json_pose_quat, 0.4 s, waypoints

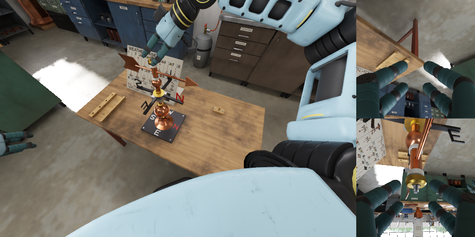R 525 -75 458, 37 56 -74, -83 55 0, 39, tips 18 -28 131, 19 27 131, -19 27 131, -19 -27 131. L 434 423 293, 50 0 -87, -1 100 -1, 21, tips 19 19 131, 19 -19 131, -19 -19 131, -19 19 131. Base. Camera 120 -21 678, 51 -18 -84, -34 -94 0
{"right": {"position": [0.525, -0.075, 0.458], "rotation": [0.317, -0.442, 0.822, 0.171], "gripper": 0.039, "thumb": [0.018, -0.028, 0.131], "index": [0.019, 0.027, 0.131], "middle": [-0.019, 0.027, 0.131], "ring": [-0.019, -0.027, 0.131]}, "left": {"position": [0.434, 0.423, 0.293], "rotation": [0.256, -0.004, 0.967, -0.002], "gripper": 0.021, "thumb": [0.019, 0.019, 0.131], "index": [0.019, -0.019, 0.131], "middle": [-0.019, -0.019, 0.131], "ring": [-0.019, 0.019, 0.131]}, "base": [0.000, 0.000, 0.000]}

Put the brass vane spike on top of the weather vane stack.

{"right": {"position": [0.490, -0.164, 0.465], "rotation": [0.313, -0.380, 0.860, 0.135], "gripper": 0.034, "thumb": [0.018, -0.025, 0.131], "index": [0.019, 0.026, 0.131], "middle": [-0.019, 0.026, 0.131], "ring": [-0.019, -0.026, 0.131]}, "left": {"position": [0.433, 0.422, 0.294], "rotation": [0.256, -0.004, 0.967, -0.001], "middle": [-0.019, -0.020, 0.131]}}
